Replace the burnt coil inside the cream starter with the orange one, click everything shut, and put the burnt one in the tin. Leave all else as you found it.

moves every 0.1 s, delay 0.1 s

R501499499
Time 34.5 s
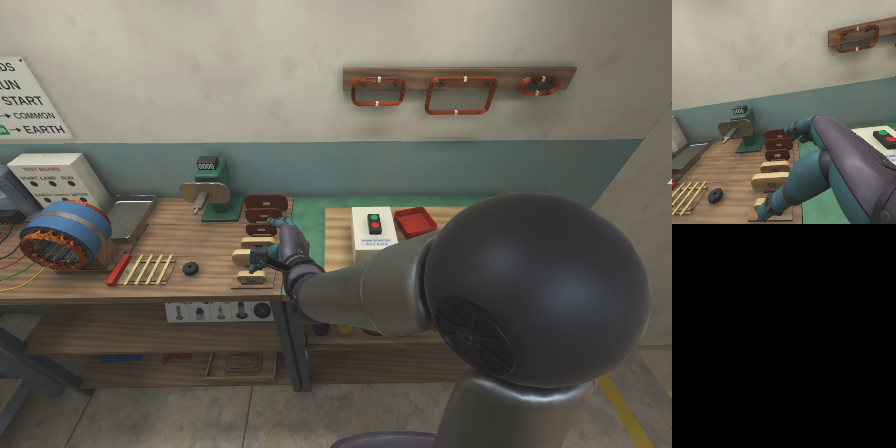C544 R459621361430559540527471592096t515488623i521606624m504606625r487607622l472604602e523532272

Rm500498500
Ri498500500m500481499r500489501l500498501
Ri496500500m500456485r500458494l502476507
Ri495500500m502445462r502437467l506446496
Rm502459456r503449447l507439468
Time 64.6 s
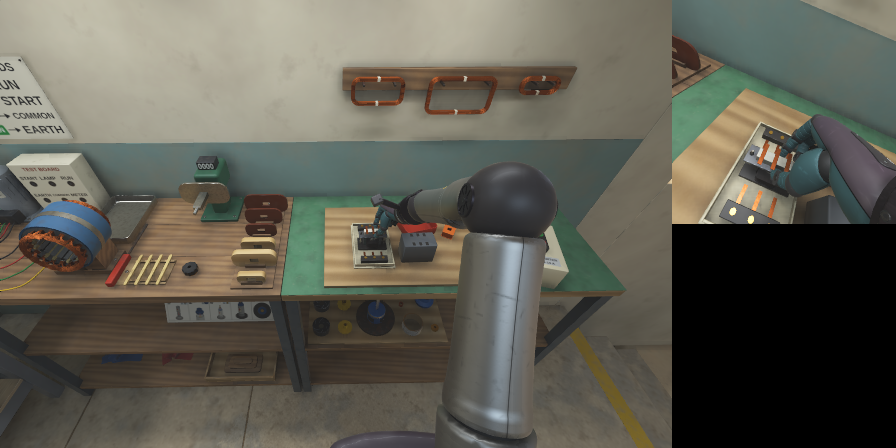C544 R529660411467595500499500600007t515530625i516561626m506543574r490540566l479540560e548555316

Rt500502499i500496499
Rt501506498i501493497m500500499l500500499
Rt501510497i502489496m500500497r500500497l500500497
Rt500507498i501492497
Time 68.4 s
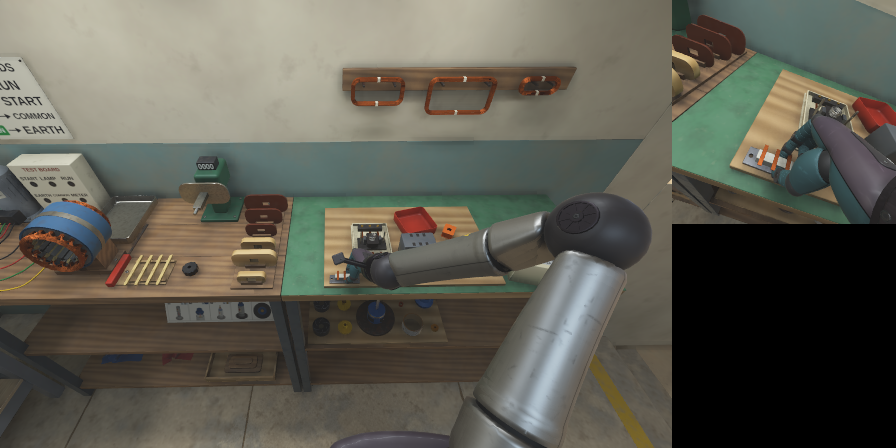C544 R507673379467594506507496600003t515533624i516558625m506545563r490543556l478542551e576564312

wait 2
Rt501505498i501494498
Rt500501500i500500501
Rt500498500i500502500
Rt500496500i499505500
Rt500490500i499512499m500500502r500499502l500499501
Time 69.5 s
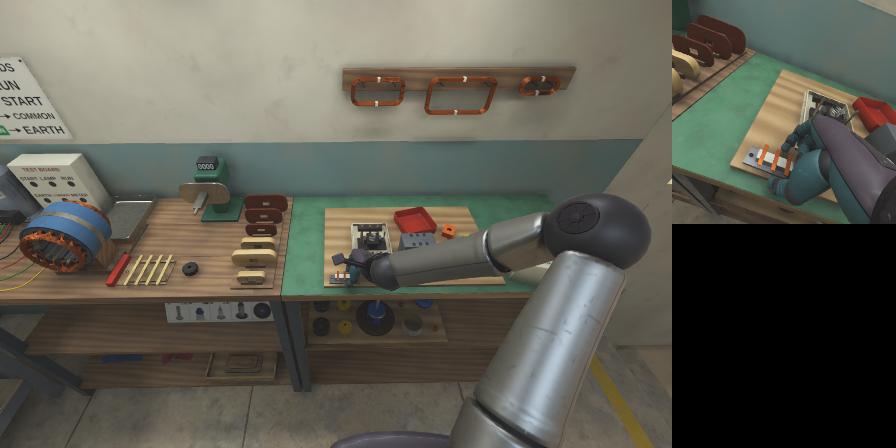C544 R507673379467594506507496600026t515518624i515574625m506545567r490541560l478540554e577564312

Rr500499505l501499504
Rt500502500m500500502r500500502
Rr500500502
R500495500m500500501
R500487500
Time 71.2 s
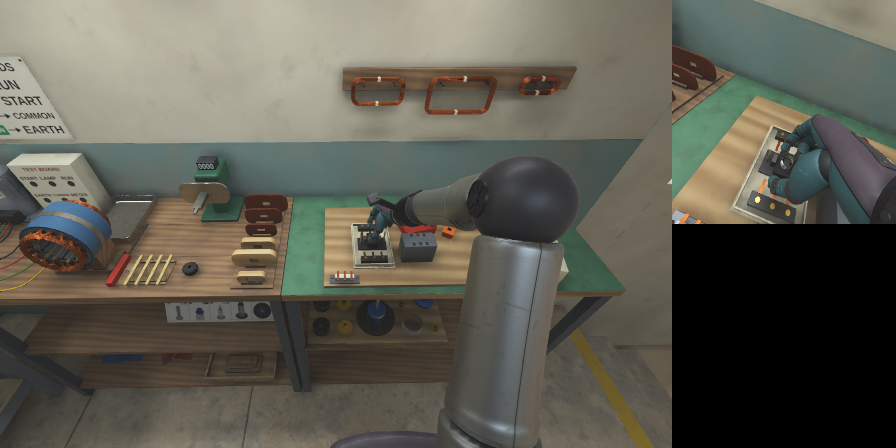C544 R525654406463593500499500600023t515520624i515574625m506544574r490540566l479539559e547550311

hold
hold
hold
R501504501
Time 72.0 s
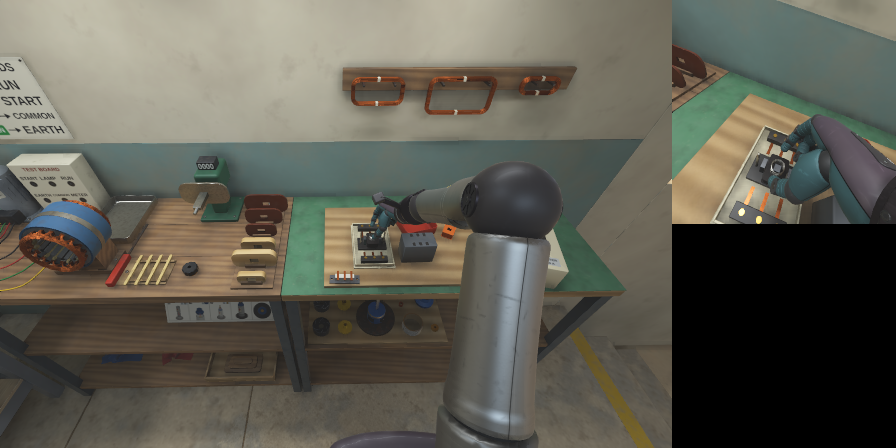C544 R527658410462593500499500600023t515520624i515574625m506544574r490540566l479539559e548555315

R501515501
R500509499
hold
hold
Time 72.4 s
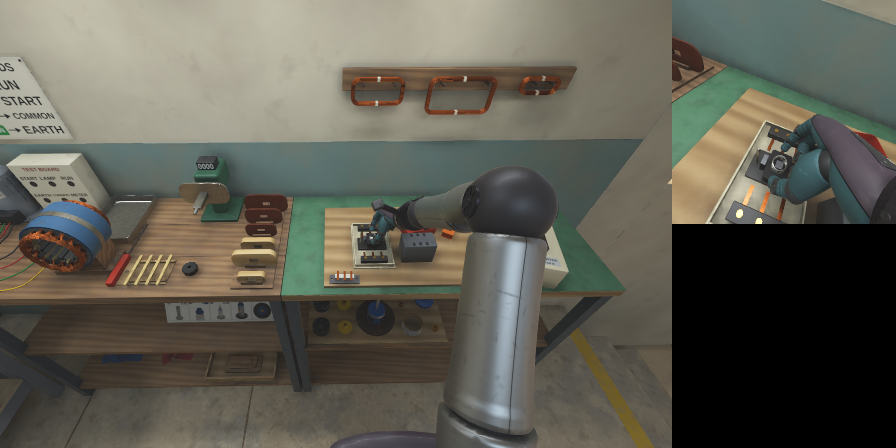C544 R527664411462593500499500600023t515520624i515574625m506544574r490540566l479539559e550558318

Rt500506500i500494500
Rt500512500i500488500
Rt500512500i500488500
Rt500511500i501489500
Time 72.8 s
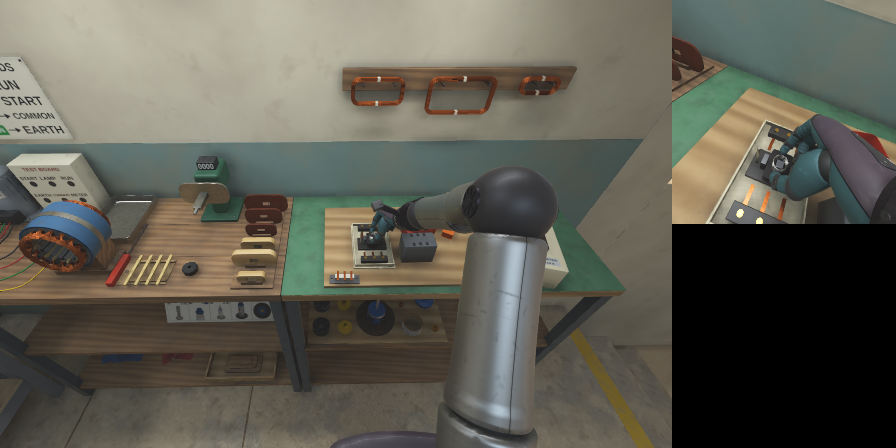C544 R527665411462593500499500600015t515525624i515568626m507544574r490540566l479539559e551558318

Rt500502499i500497499
Rt501506497i502492497m500500497r500500498l500501498
Rt501511495i502488495r500500497l501500497
Ri502489496m500500497l501500497
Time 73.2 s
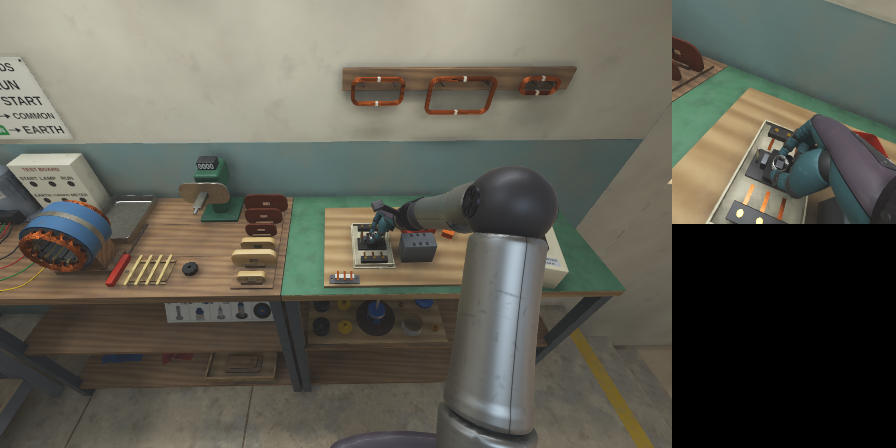C544 R527665411462593500499500600009t515529624i516563625m507544573r490540565l479539558e551558318

Rt501514497i501488497m500500497r500500497l501500497
Rt501513497m500500497r500500497
Rt501509498i501492498m500500497l500500498
Rt501505499i501494498m500500497r500500497l500500498
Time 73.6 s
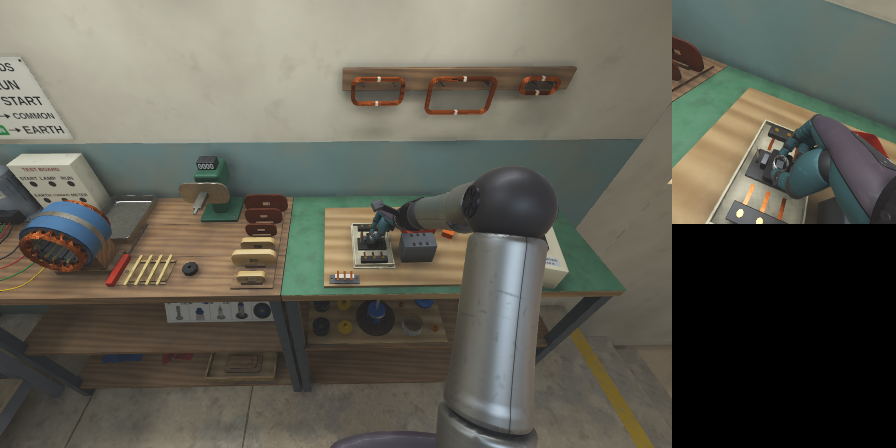C544 R527665411462593500499500600008t515530624i515563626m507544569r490540561l479539555e551558318

Rm500500497r500501498l500501498
Rl500501499
R501497499t500506499l500501500
R501490499
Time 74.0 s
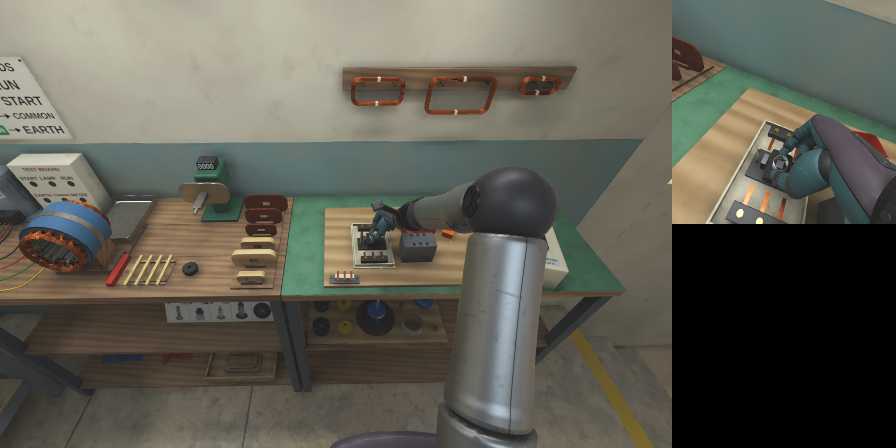C544 R527664411462593500499500600009t515529624i515563625m507544566r490541559l479540553e551558318

R500480499
R498468501
R494461504e483485488
R486470512
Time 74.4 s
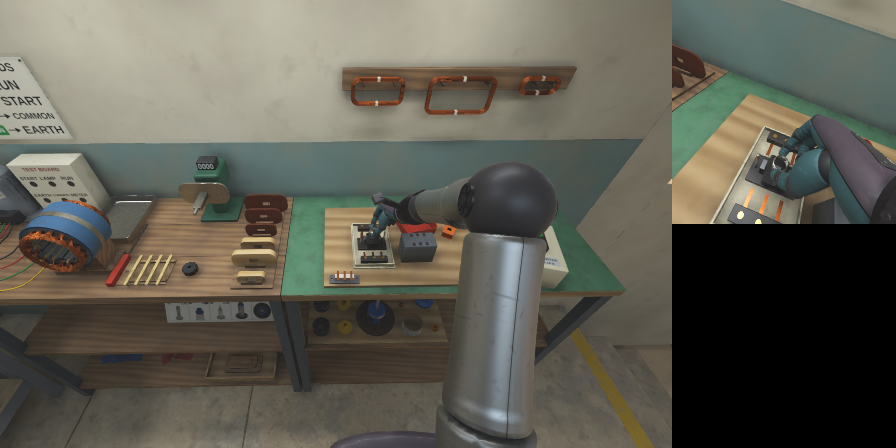C544 R527657411462593500499500600009t515529625i515563625m507544566r490541559l479540553e548555316

R475486521
R465508530
R458523536
R457530538
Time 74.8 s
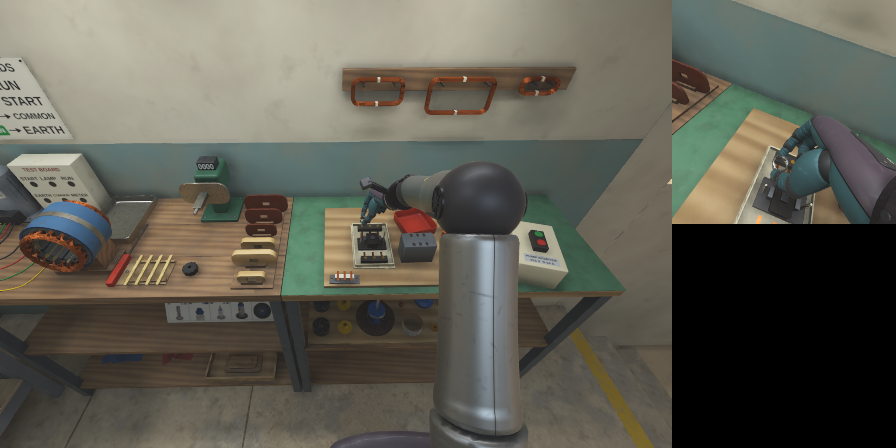C544 R518654419462593499499500600009t515529625i515563625m507544566r490541559l479540553e540556317

R458531536t501508498r499501499
R466526529t501509497i501492498m500501499l500501499e478538524
R475521521t501510497i501491498m500501498r500501498
R487512511501501501500t501511497i501489497r500501498l500501498
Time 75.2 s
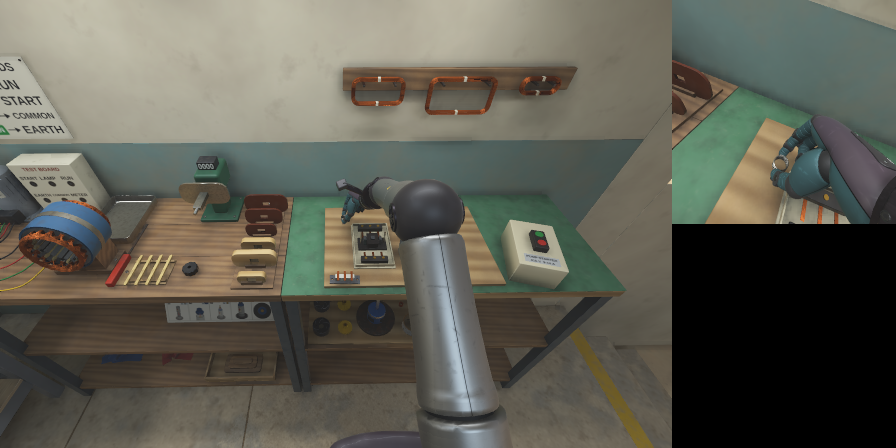C544 R505664431462593499499501600009t515530624i515563625m507544565r490542558l478541553e530569327

Rt501508498i502491498m500500498
Rt501505499i501494498m500500499
R501499499m500500501r500500501l500500501
Rt500505499
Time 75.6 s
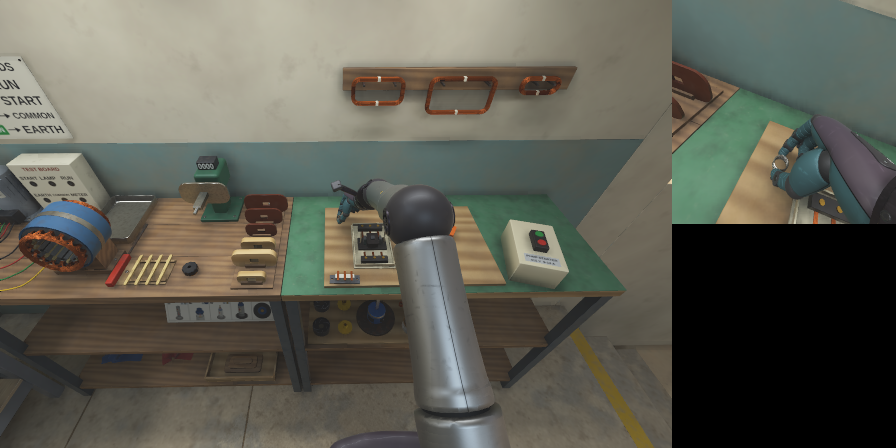C544 R503666433462592500500500600009t515530624i516563625m507545563r490543556l478542551e528574330

R501500499m500499502l501499502
R501503498
R501507498
R500512498500500499500
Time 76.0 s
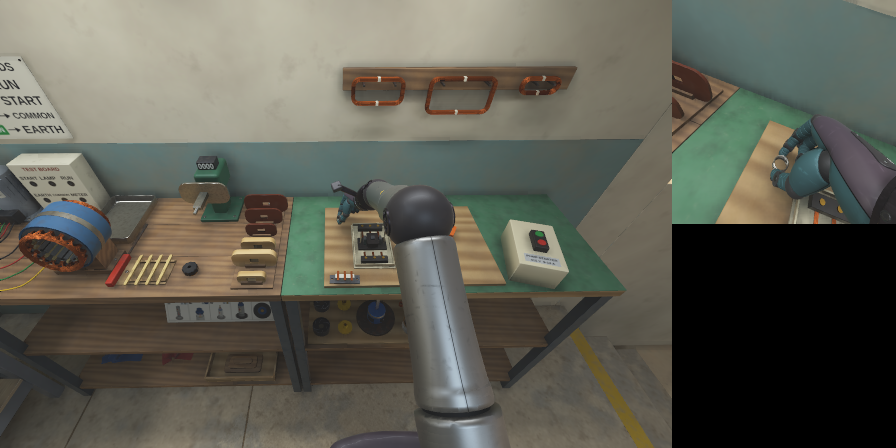C544 R503667433462592500500500600009t515529624i515563625m507544565r490542558l479541553e529574330

R500515498
R500514498
R501512498
hold
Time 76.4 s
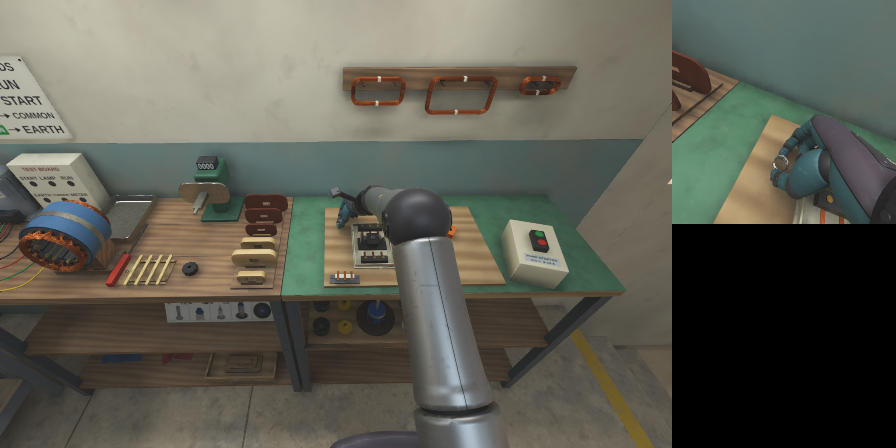C544 R502672433463593500500500600009t515529624i515563625m507544565r490542558l479541553e528576331

hold
hold
R501499499
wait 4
R502498499
hold
hold
R501499499
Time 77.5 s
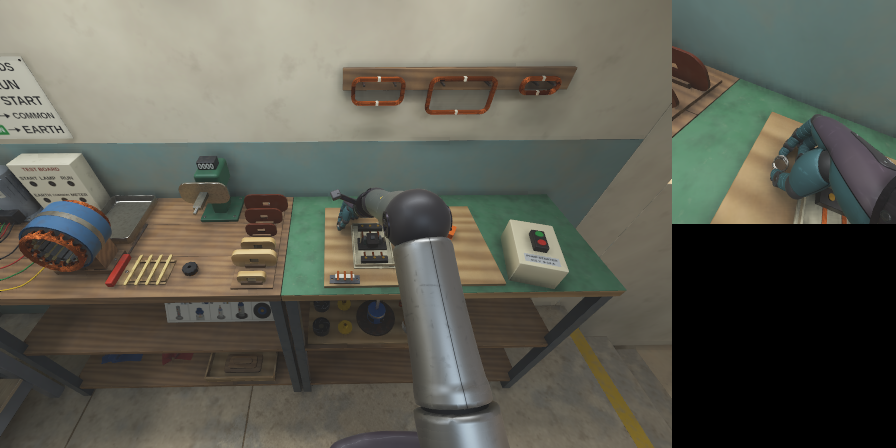C544 R503673433463593500500500600009t515529624i515563625m507544565r490542558l479541553e529577332

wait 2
Rt500503499i500497499
Rt499500500i500499500
Rt500498500i500502500
Rt500496500i500504500
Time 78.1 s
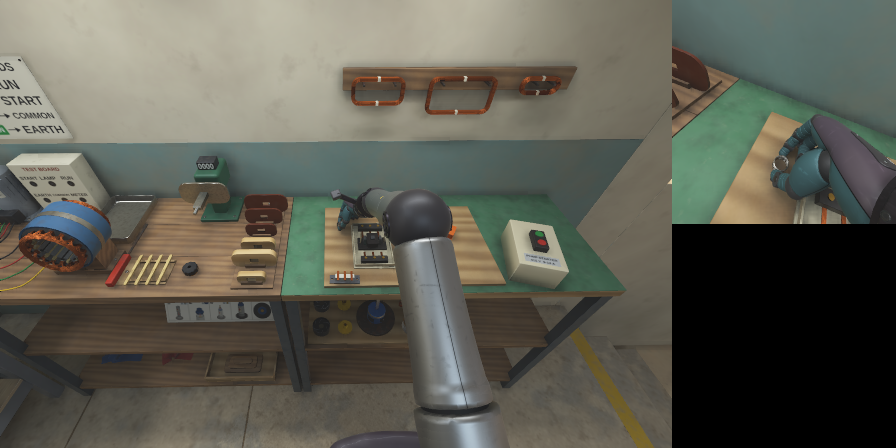C544 R503673433463593500500500600010t515528624i515564625m507544565r490542558l479541553e529577332

Rt500493500i500507500m500500502r500500502l500500502
Rm500498504l500500503
Rt500497500m499500506r500497504
Rm499500506r500498504l500500503
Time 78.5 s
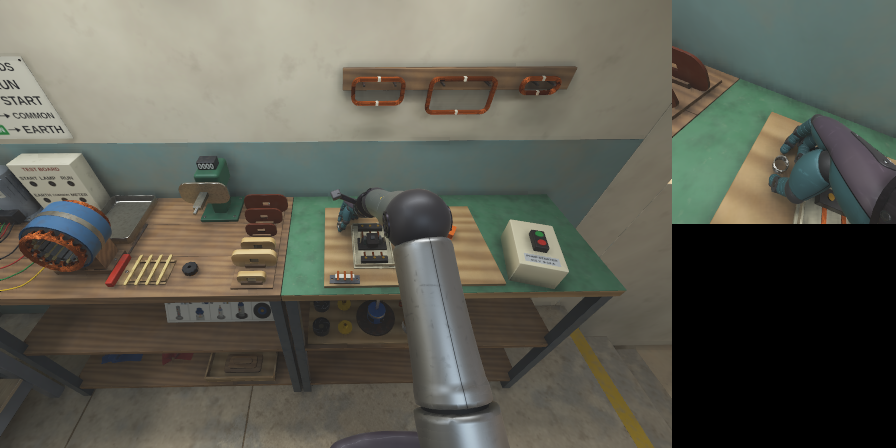C544 R503673433463593500500500600020t515522624i515571625m507543568r490542560l478541555e529577332

Rr500499504
R501498499r500501503
R501494499m500501502r500500502l500499501
R501486499r500500502
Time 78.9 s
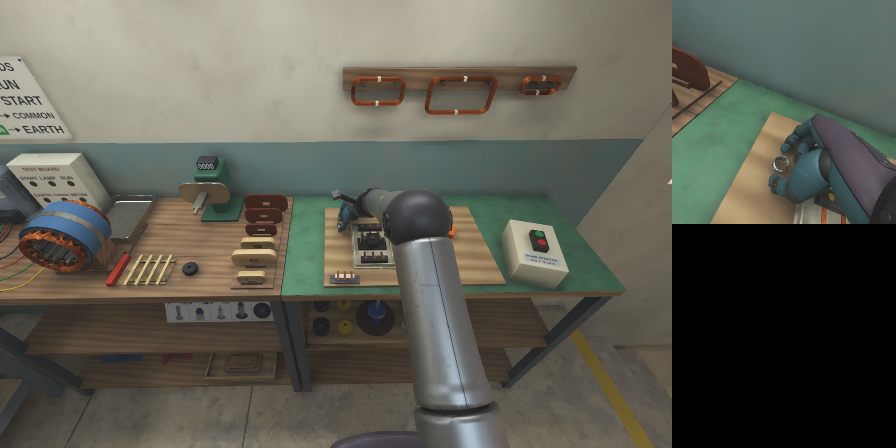C544 R503673433463593500500500600020t515522624i515572625m506543573r490541564l478541558e529577332

R502475497
R505463494r500500501l501500501e500479488
R510460489500500498500t501488500i500512500l501500501e496474484
R517465484500500494500e489473480
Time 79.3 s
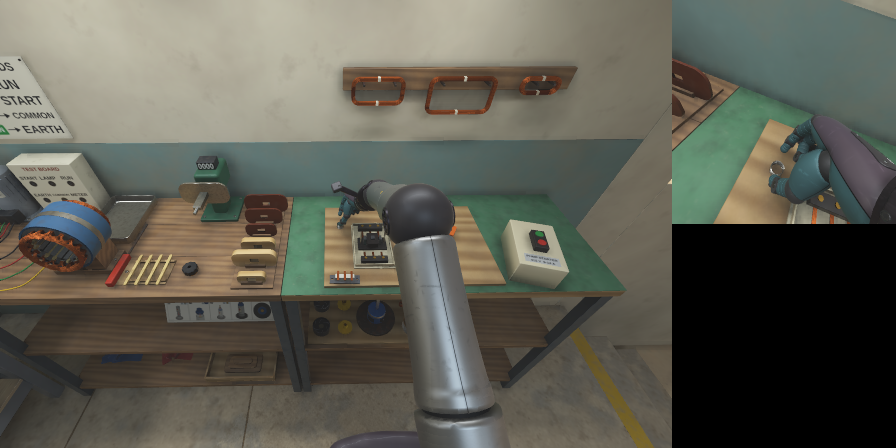C544 R504664432463593500500500600021t515522624i515572625m506544574r490540566l479540559e528573329

R524473476500500489500t500490500l500499501
R533478468500499486500e483469472
R539480462500499483500e482468469
R540482460500499482500e480471469
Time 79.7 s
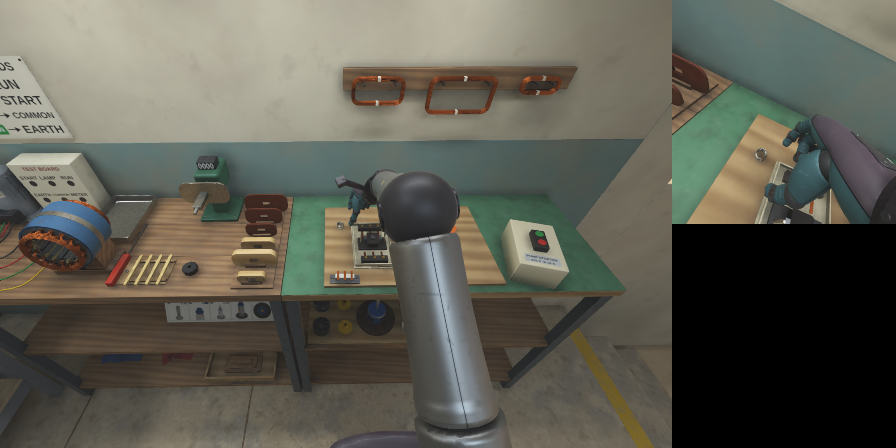C544 R513655424475597500499500600039t515510624i515584625m506544574r490540566l479539560e524562321

R535488464500500483500e480479473
R529495471500500487500e485486480
R523504478500500492500
R516512486
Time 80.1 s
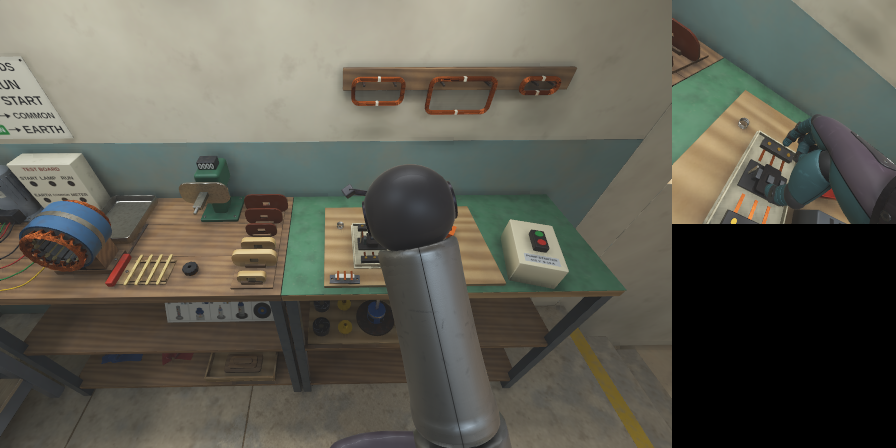C544 R525652412492600500499500600039t515510624i515584625m506544574r490540566l479539560e518553312

R510513491
R505509496
hold
hold
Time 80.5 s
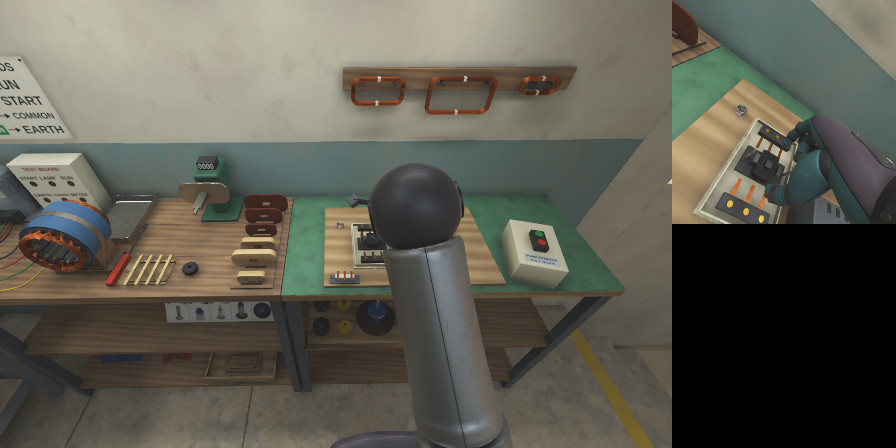C544 R528656409494600500499500600039t515510624i515584625m506544574r490540566l479539560e520553311

hold
R500503500
R500508501
R500515503
R500520504
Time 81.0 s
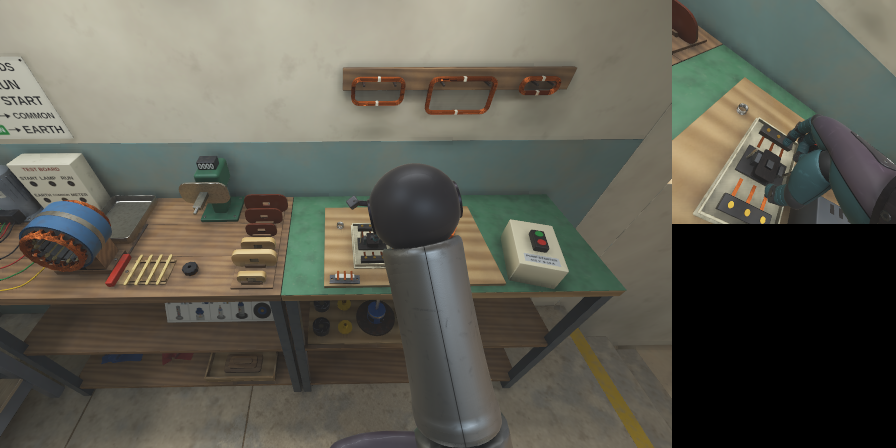C544 R528658410495600500499500600039t515510624i515584625m506544574r490540566l479539560e520553312

R500523503
R501523501500500499500
R501519499
R501514499
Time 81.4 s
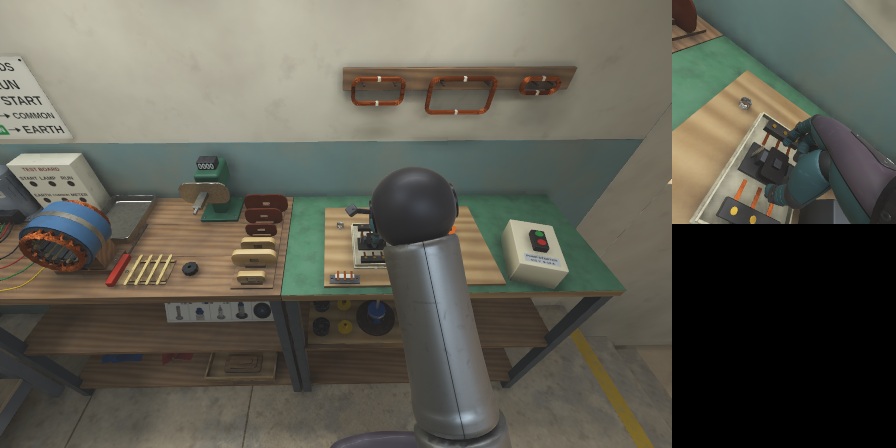C544 R527665411495600500499500600039t515510624i515584625m506544574r490540566l479539560e521557316

R501507499
hold
hold
Rt500507500i500494500
Rt500513500i500488500
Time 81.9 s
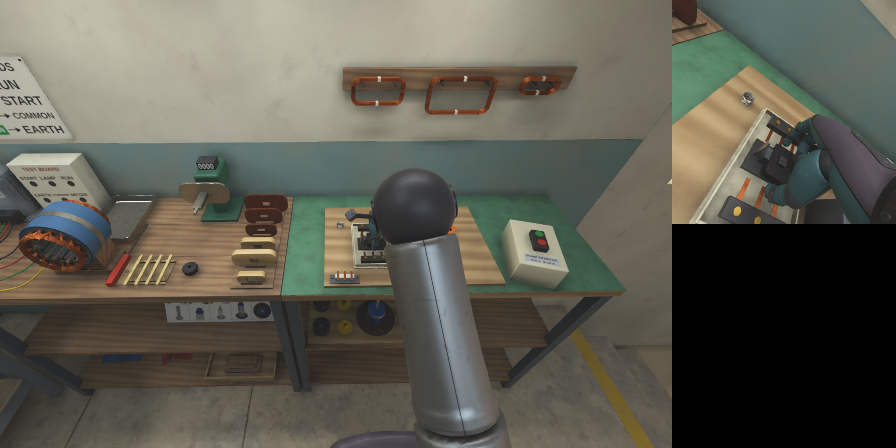C544 R527668411495600500499500600039t515510624i515584625m506544574r490540566l479539560e522559318

Rt500512500i500488500
Rt500502500i500498500
Rt501506499i501493499m500500498r500500498l500501498
Rt501513497i501486497m500500497r500500497l501500497
Rt501516497i501484497m500500497l501500497
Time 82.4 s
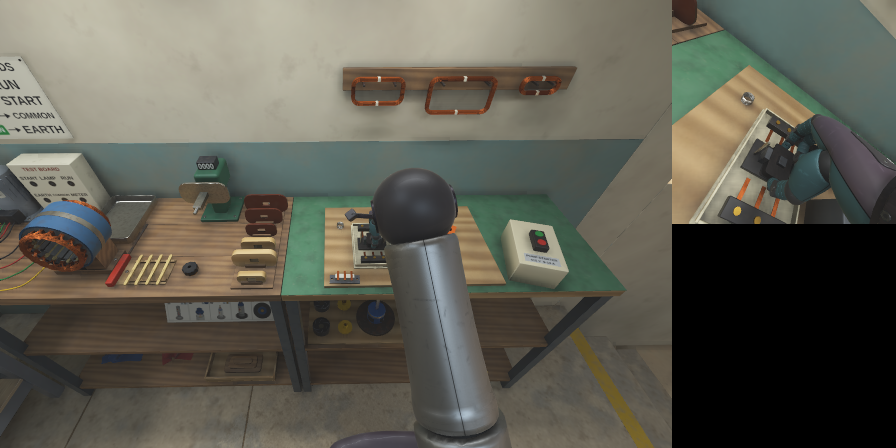C544 R527668411495600500499500600027t515518625i515576626m506544574r490540566l479539559e522559318

Rt501518496i502482496m500500497r500500497l501501497
Rm500500497r500500497l501500497
Rm500500497r500500497l500500498
Rt501517497m500500497r500500497l500500498
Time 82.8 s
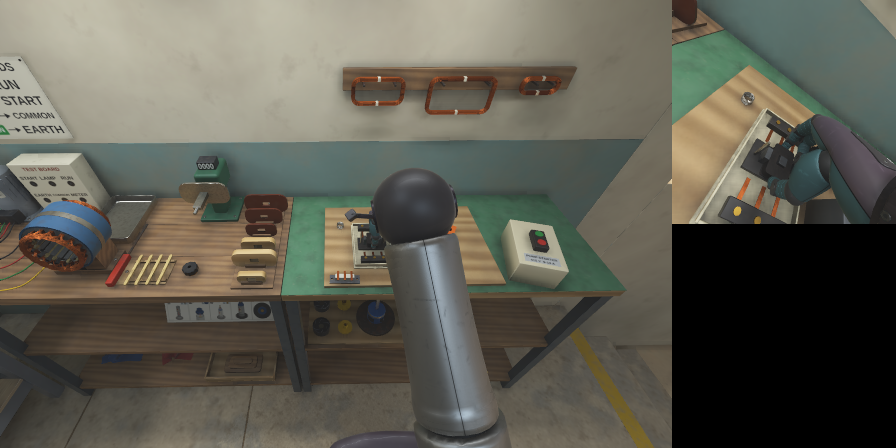C544 R527668411496600500499500600025t515519624i515575625m506544570r490540562l479540555e522559318

hold
R501498499m500500497r500501497l500501498
R501491499
R501481499m500500497l500501498
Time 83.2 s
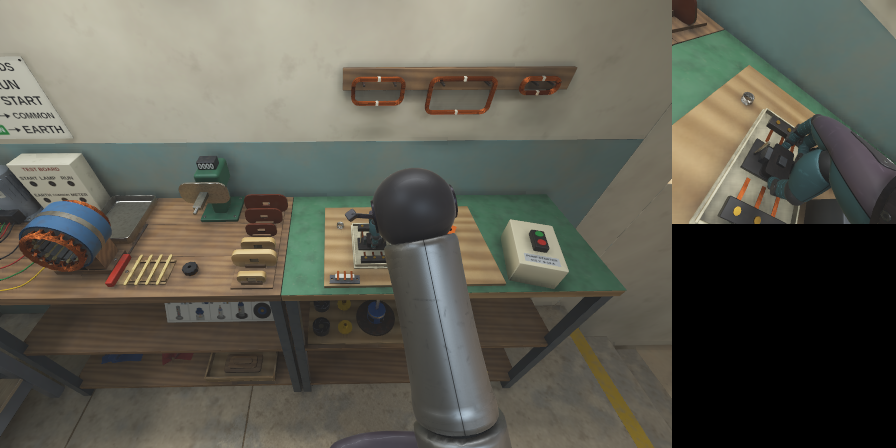C544 R527668411495600500499500600025t515519624i516575625m506544566r491541558l479540553e522559318

R502468499m500501497r499501498e495488487
R505460498e496485484
R514458497e502484484
R526462495r500502499l500501500e508485486
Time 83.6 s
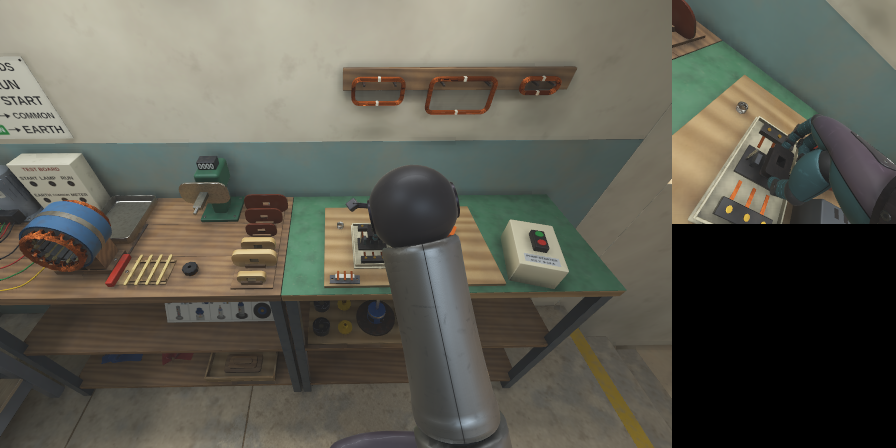C544 R528658411496600500499500600026t515519624i516575625m506545563r490542556l478541551e520555314

R543470492e519487490
R556478490e528489494
R563484489e533492496
R565487488e534494498
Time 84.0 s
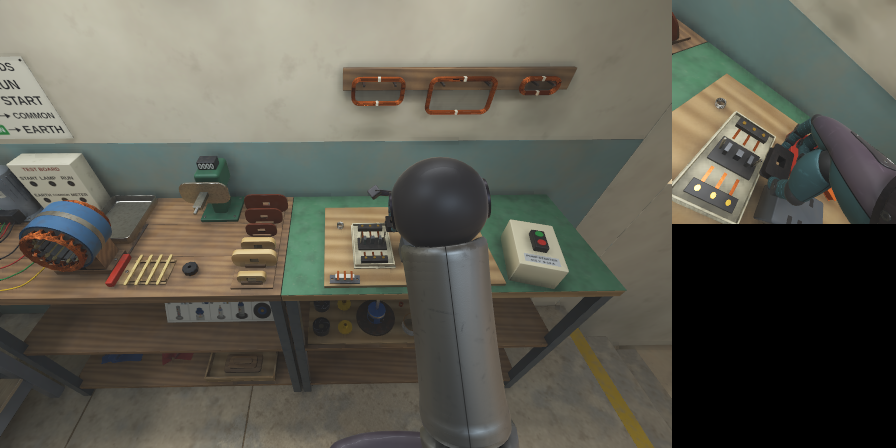C544 R543648408496600500499500600026t515519624i516575625m506545563r490543556l478542551e525550309

R566487488e533496499
R567488488e532498500
R565493489e532501502
R560500489e531505505
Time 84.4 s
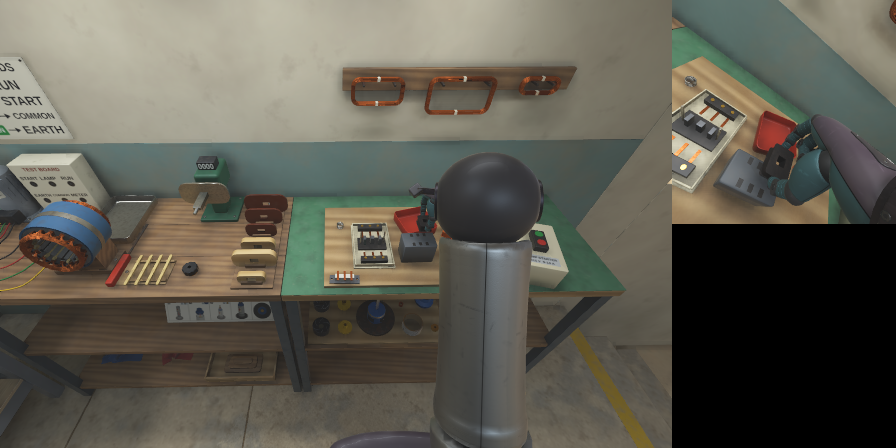C544 R565644404495600500499500600026t515519624i516575625m506545563r490543556l478542551e536548308

R548515491e528509509
R535529493e525513512
R519540496e522516515
R510544498e519517515
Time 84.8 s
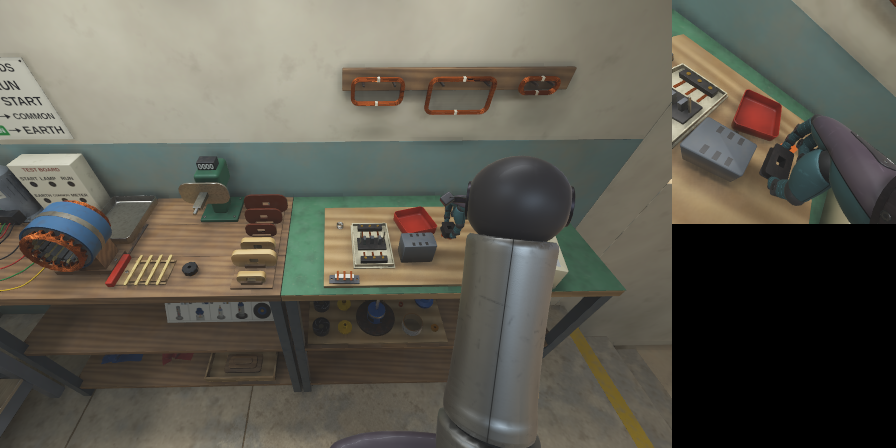C544 R581650402495600500499500600026t515519624i516575625m506545563r490543556l478542551e546550311

R503540498e516516514
R501532498e512513511
R500519498e508508506
R500508499e504504503
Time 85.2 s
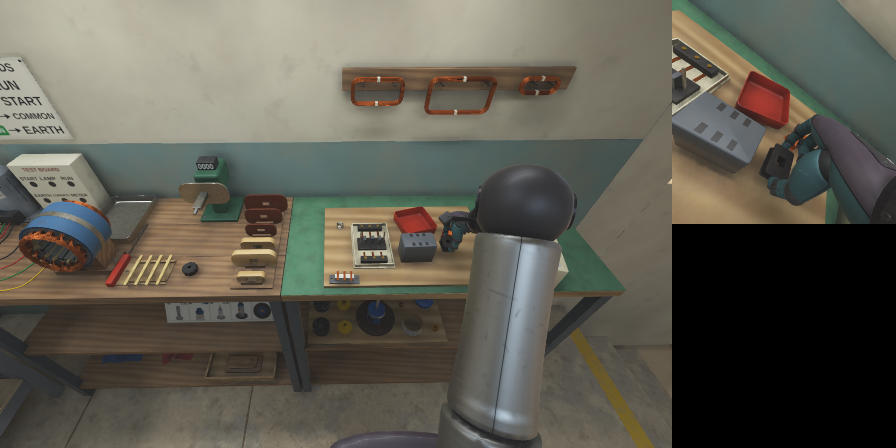C544 R582663401495600500499500600026t515519624i516575625m506545563r490543556l478542551e552556315

Re501502501
hold
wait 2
R500503499500501500500
R500507499
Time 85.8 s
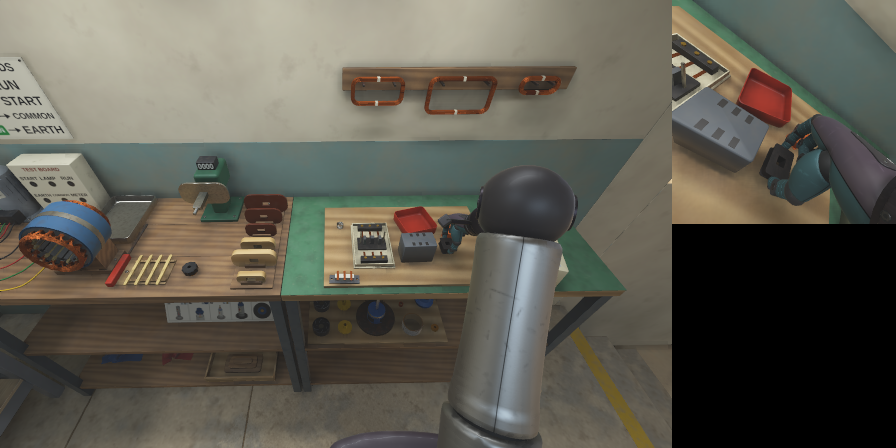C544 R582665402495600500499500600026t515519624i516575625m506545563r490543556l478542551e553557316

R499513498
R499515498500501501500
R500515498
R500512499
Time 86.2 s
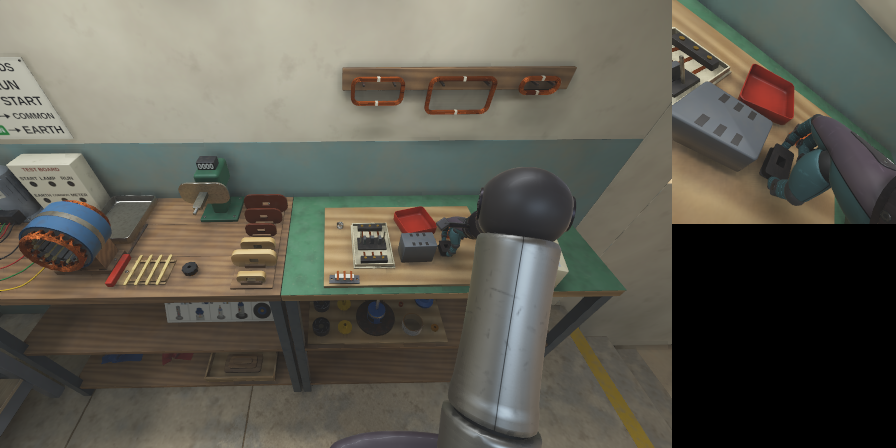C544 R582668401495600500500500600026t515519624i516575625m506545563r490543556l478542551e554558317

R501507499
hold
hold
hold
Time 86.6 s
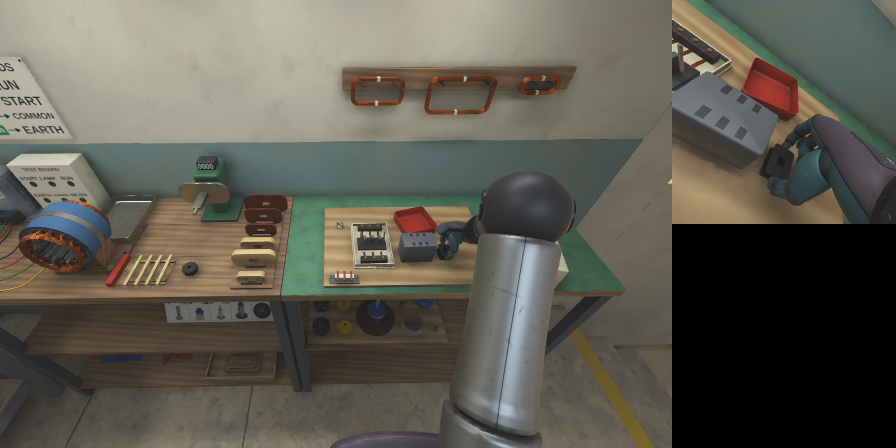C544 R582672401495600500501500600026t515519624i516575625m506545563r490543556l478542551e556560318

hold
hold
R499499499
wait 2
R499500499t501509499i501491499
Rt499500500i500499500
Rt500498500i500502500
Rt500496500i500504500
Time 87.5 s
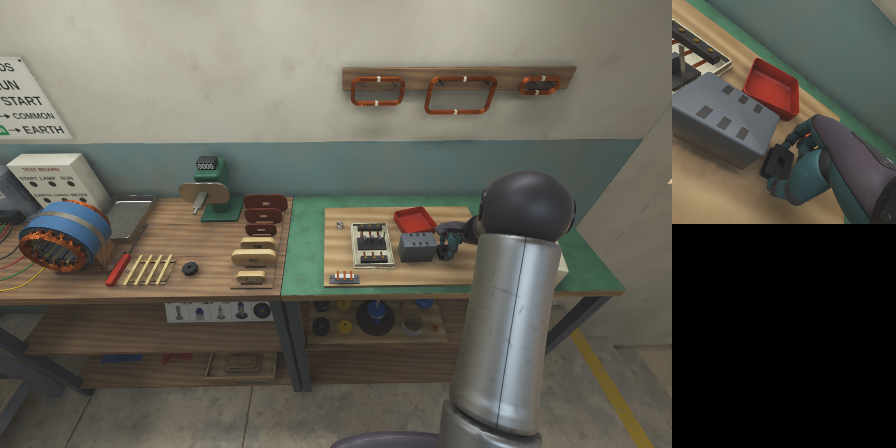C544 R582672401495600500501500600027t515518624i516575625m506545563r490543556l478542551e556560318

Rt500493500i500507500m500499503r500499502l500499501
R500499500m500499506r500496504l500500503
Rt500496500r500499505l500499504
Ri500501500m500500506r500499503l501497504
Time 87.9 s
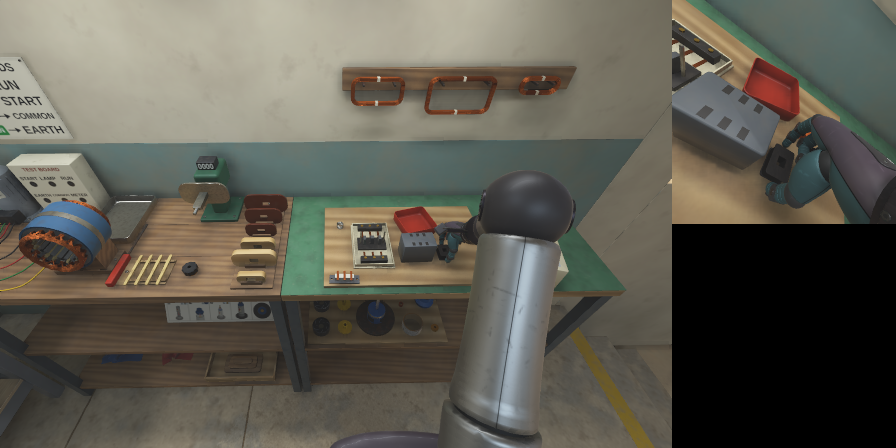C544 R582672401495600500501500600037t514511624i515582625m506544567r490541559l478541553e556560318

Rt501500500m500500506r500501505l501498505
hold
R500495498
R500487499r500500502l500500501
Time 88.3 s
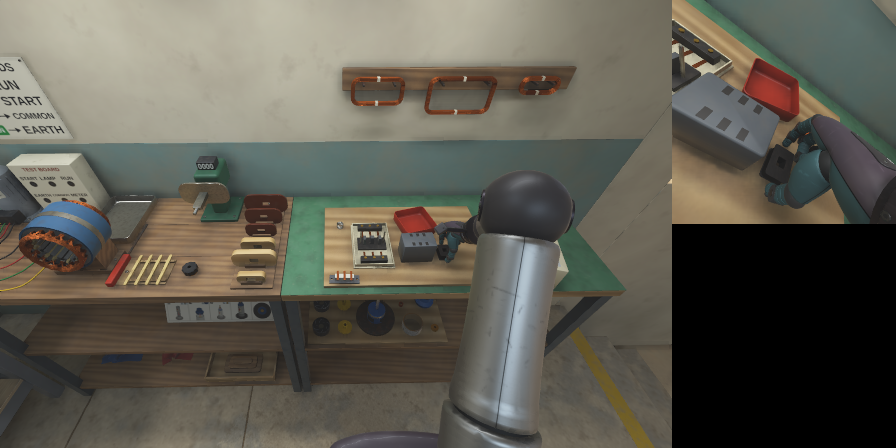C544 R582672401495600500501500600037t515511624i515583625m506544573r490541563l479539558e556560318

R501477501l500500501
R503469506r500499501e490491494
R504470509500503500500t500499500i500501500r500499501
R505478510500507500500
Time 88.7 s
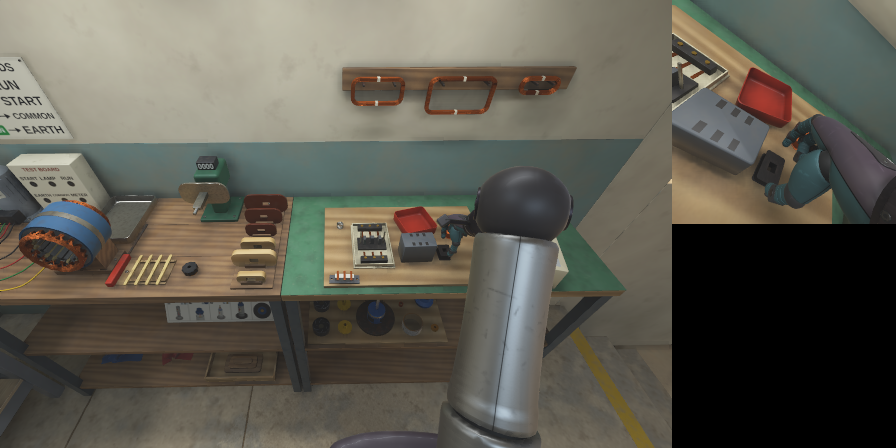C544 R582664403495600500501500600037t515511624i515583625m506544574r490541565l478539559e553557317

R506487514500513500500
R508494519500517499500
R511497525500520499500
R512499528500522499500m500500501
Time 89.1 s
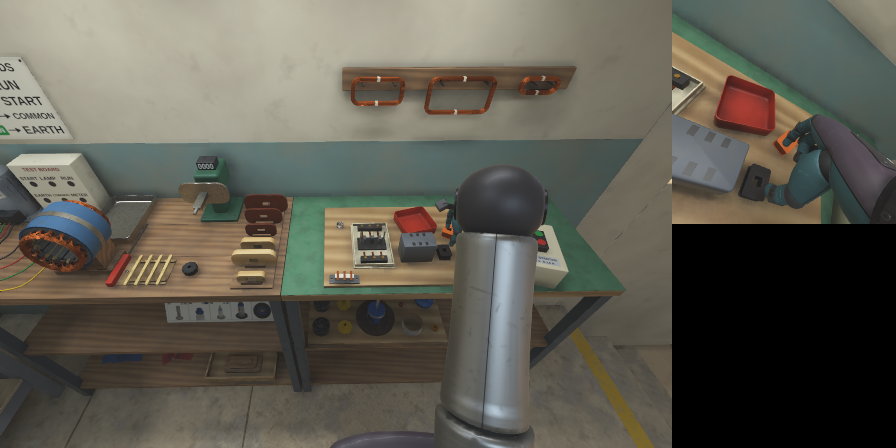C544 R585660408495600500516500599038t515510624i515583625m506544574r490540566l478539560e547558318

R513499530500522500500
R512499530501521500500
R510499526501519500500
R508499519501515499500
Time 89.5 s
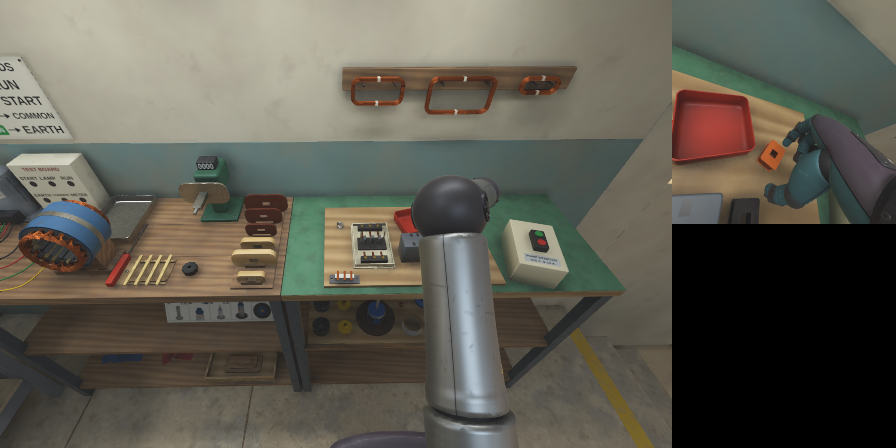C544 R589660419495600502541501591039t515510624i515583625m506544574r490540566l478539560e537567327

R505499512500509499500
R503499505500505500500
hold
hold
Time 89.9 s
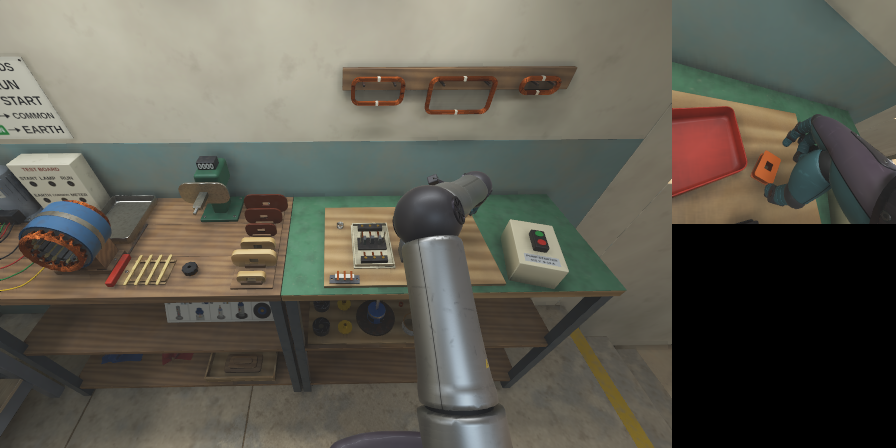C544 R591660423496600502550500586039t515510624i515583625m506544575r490540566l478539560e532575331

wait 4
R501499499
hold
hold
R501503499
R502507500
R503514501e507506503
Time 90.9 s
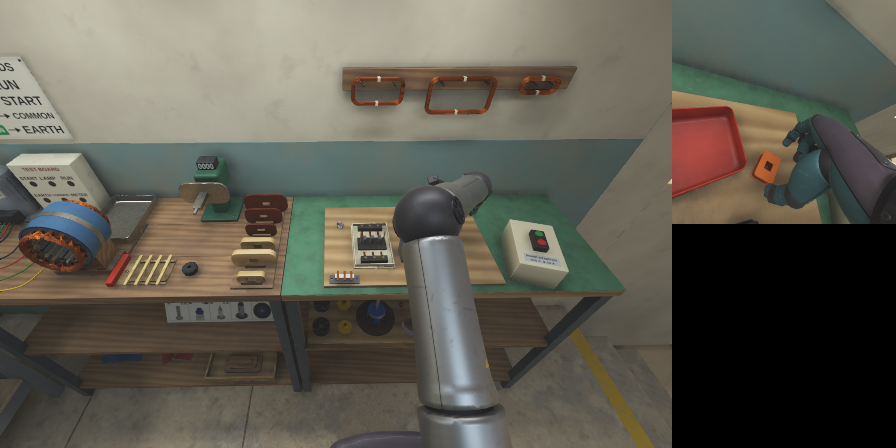C544 R591660423496600502551500586039t515510624i515583625m506544575r490540566l478539560e532575331

R503520502501500500500e508509505
R502523501
R501522500
R501517499
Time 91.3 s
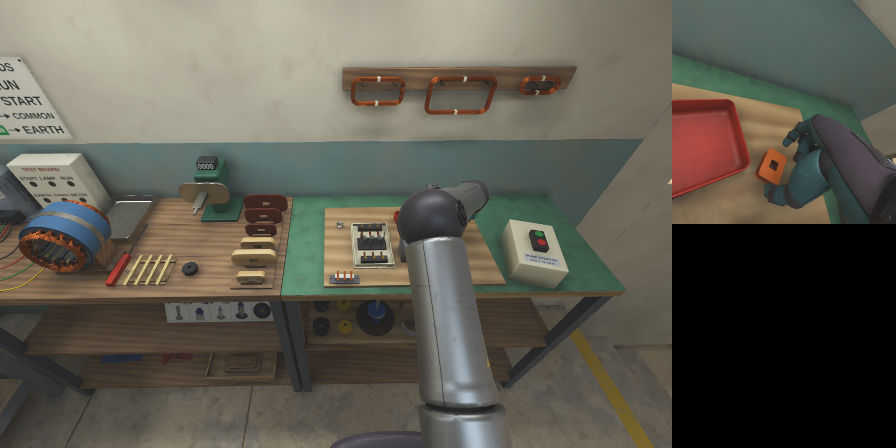C544 R592667424495600503551500586039t515510624i515583625m506544575r490540566l478539560e534578332

R500513499
R500508499
hold
hold
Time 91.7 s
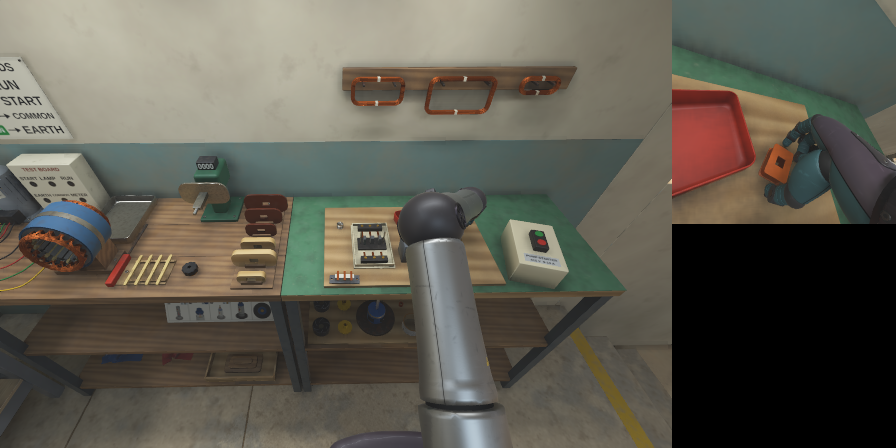C544 R592672424495600503551500586039t515510624i515583625m506544575r490540566l478539560e535580334

Rt500506500i500494500
Rt500512500i500488500
Ri500488500
Rt500501500i500499500
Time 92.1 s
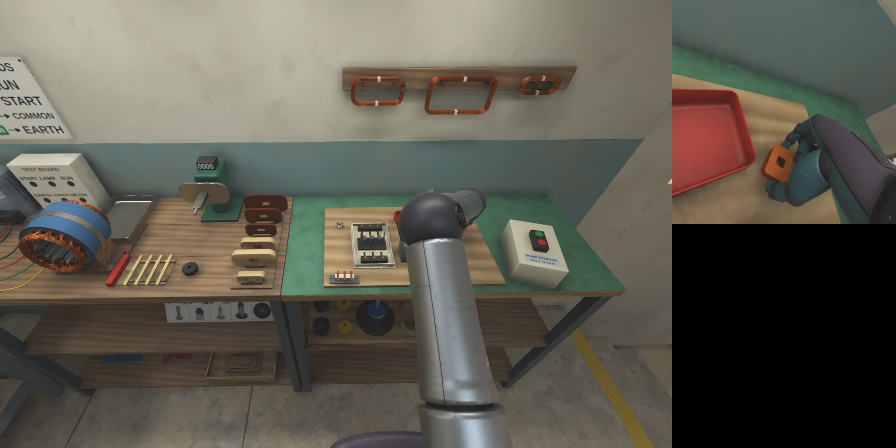C544 R592672424496600503551500586028t515517625i515576626m506544574r490540566l478539560e535580334

Rt500505499i500494499m500500498r500500499l501500499
Rt501512497i501487497m500500497r500500497l501500497
Rt501516497i502483497m500500497
Ri502485497m500500497r500500497
Rt501517497i502483496m500500497r500500497l501500498
Rm500500497l501500498
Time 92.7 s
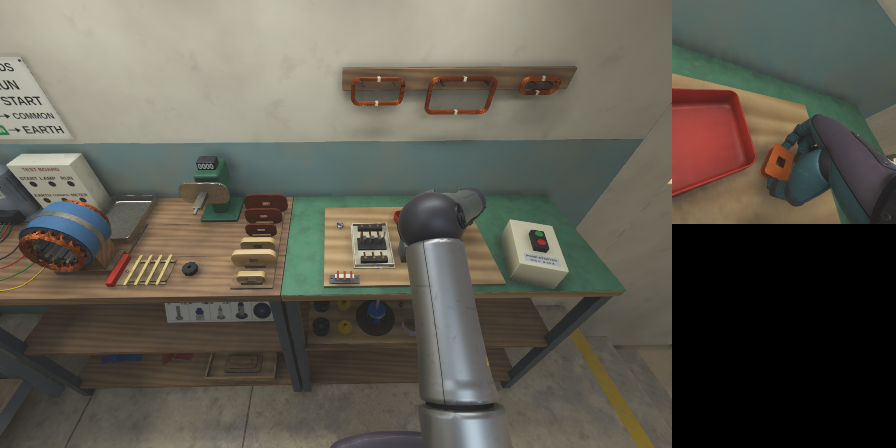C544 R592672424496600503551500586026t515518624i516574625m506544571r490540563l479539557e535580334

Rt501518497m500500497r500500497l500500498
Rm500500497r500500497l500500498
R501497499
R501490499m500500497r500501498l500501498
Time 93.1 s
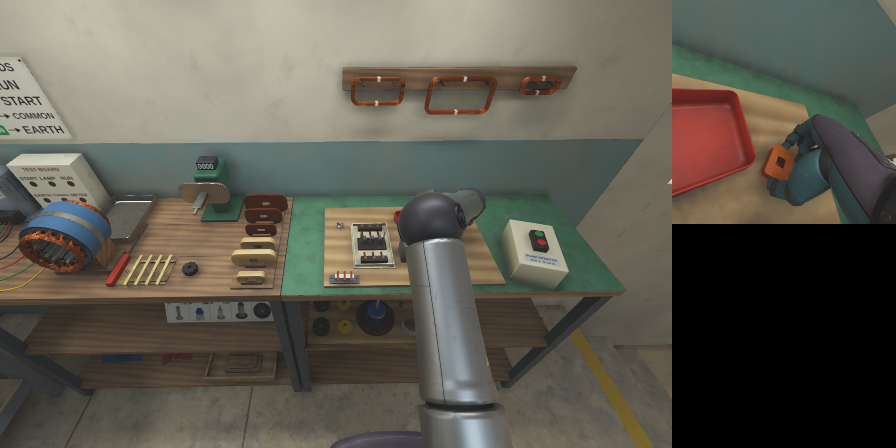C544 R592672424496600503551500586026t515518624i516574625m506544567r490540560l479539554e535580334

R500481499
R499469499
R497461498m500501498r499501498l500501499
R491458497
